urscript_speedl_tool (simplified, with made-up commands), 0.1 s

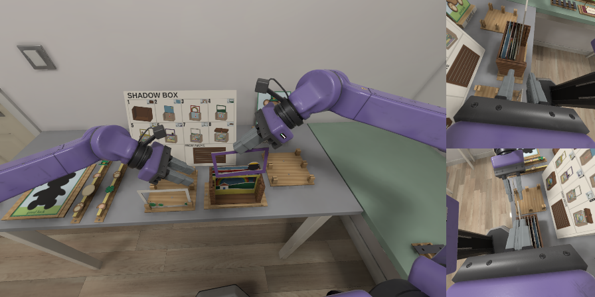R 43 303 307, -72 70 -4, -6 0 100, 1. L -99 397 286, 76 65 4, 5 0 -100, 28. Base. Camera 561, 0 71 71, 100 0 0

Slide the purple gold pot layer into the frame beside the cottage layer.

right: speedl(in_tool([0.004, 0.001, -0.001, -0.02, -0.03, 0.01]), a=5)
right: rq_move(255)
left: speedl(in_tool([-0.122, 0.026, -0.119, 0.00, 0.00, 0.00]), a=5)
left: rq_move(178)
set_base([0.000, 0.000, 0.00])
